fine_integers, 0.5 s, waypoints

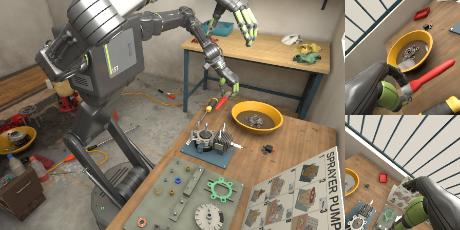R 497 6 1284, 0 0 -100, 100 0 0, 96, tips 15 -12 123, 21 106 124, 4 106 125, -13 107 122, -28 104 102. L 435 349 895, 4 -1 -100, -100 5 -4, 23, tips 16 -23 125, 25 -61 125, 11 -61 125, -10 -42 56, -22 -42 51. Base. Camera 661 -599 1476, -40 69 -60, 87 49 -2
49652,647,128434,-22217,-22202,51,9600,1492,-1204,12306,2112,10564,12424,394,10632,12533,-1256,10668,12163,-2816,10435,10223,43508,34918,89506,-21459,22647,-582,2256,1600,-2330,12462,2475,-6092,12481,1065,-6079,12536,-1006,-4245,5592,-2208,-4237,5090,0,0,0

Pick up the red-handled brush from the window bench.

49691,601,128426,-22213,-22199,59,9600,1492,-1200,12307,2113,10562,12425,393,10631,12533,-1256,10666,12164,-2816,10434,10224,52459,31856,90331,-23480,20491,-364,765,2170,-6800,10423,2091,-4183,11661,466,-4003,11441,-1018,-4266,5580,-2157,-4193,5115,1,4,-3
